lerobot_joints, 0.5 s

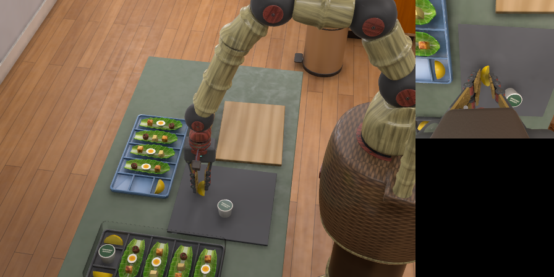R joints -15 31 44 85 -1 20 89, 543 136 911, 0 -1 -100, -96 -29 0, 20. Torso joints 422. Base. Camera 46 1314 2316, 27 -67 -69, -93 -37 -1
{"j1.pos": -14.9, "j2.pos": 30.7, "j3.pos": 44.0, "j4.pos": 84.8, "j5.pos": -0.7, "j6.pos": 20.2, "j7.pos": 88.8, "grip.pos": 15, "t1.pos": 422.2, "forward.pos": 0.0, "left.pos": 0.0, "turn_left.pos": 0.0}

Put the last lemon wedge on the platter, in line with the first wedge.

{"j1.pos": -14.3, "j2.pos": 36.6, "j3.pos": 36.2, "j4.pos": 74.4, "j5.pos": -0.4, "j6.pos": 32.8, "j7.pos": 89.6, "grip.pos": 11, "t1.pos": 422.2, "forward.pos": 0.0, "left.pos": 0.0, "turn_left.pos": 0.0}
